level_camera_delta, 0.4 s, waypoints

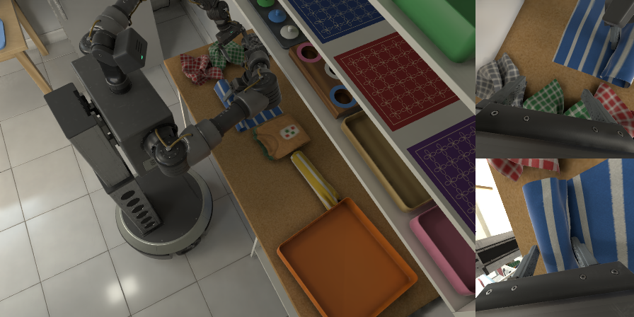R 6 1300 930, -52 85 -11, 76 52 39, 64. L 34 1235 1149, 44 87 -24, -75 20 -63, 110. Base. Camera 2175, 2 90 44, 100 -2 0

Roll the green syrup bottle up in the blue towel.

R502504499506500485518 L501501501500500500500 B500500500
